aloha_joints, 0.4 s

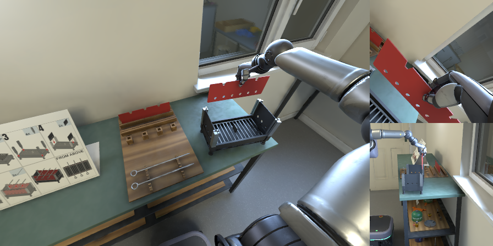R joints 156 61 21 82 -70 -47 11, 560 -410 279, 8 -1 -100, 99 -9 8, 0, tips 12 33 105, 20 43 105, 5 44 105, -8 36 47. Torso joints 801. Base. Head -18 48. Camera 127 -27 623, 64 -21 -74, -31 -95 0
[2.724, 1.063, 0.361, 1.431, -1.230, -0.818, 0.187, 0.00, 0.012, 0.033, 0.105, 0.020, 0.043, 0.105, 0.005, 0.044, 0.105, -0.008, 0.036, 0.047, 0.801, 0.000, 0.000, 0.000, -0.315, 0.838]

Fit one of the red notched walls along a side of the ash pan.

[2.688, 1.102, 0.353, 1.441, -1.205, -0.769, 0.201, 0.00, 0.013, 0.048, 0.099, 0.018, 0.037, 0.102, 0.005, 0.037, 0.102, -0.008, 0.036, 0.047, 0.802, 0.000, 0.000, 0.000, -0.315, 0.838]
